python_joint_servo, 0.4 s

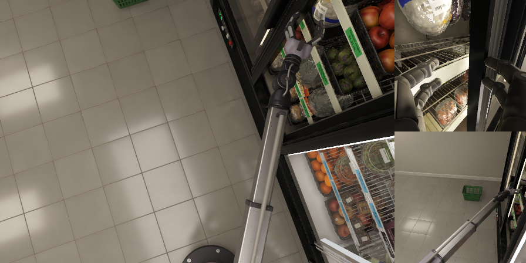R joints 77 302 307 -90 -10 0, 304 -1306 1220, 4 -100 0, 100 4 -1, 69, tips 18 -40 147, 18 45 146, -18 45 146, -18 -40 147. Torso joints 889. Camera 433 -648 2219, 6 -12 -99, -90 -44 0
arm.servo_j([1.348, 0.302, 0.307, -1.572, -0.179, -0.005])
arm.gripper.move(0.069)
arm.move_thumb(0.018, -0.040, 0.147)
arm.move_index(0.018, 0.045, 0.146)
arm.move_middle(-0.018, 0.045, 0.146)
arm.move_ring(-0.018, -0.040, 0.147)
torso.move(0.889)

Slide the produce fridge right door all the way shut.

arm.servo_j([1.364, 0.298, 0.303, -1.559, -0.208, -0.010])
arm.gripper.move(0.052)
arm.move_thumb(0.018, -0.041, 0.147)
arm.move_index(0.018, 0.012, 0.141)
arm.move_middle(-0.018, 0.012, 0.141)
